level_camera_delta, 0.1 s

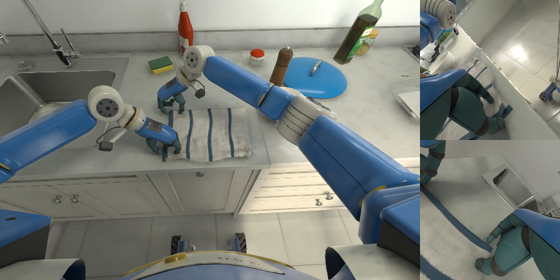R -133 496 465, 0 100 1, -100 0 -2, 21, tips 14 22 124, 15 72 125, 6 43 74. L -130 496 296, 1 100 0, -100 1 -2, 20, tips 15 -22 125, 15 -70 125, 7 -43 74. Base. Camera 1421, 0 82 57, 100 0 0

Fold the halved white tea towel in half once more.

R500505501500500500499t502501500i500500500m500500500 L499504500499500501501t500500500i500497501m500500500 B500500500
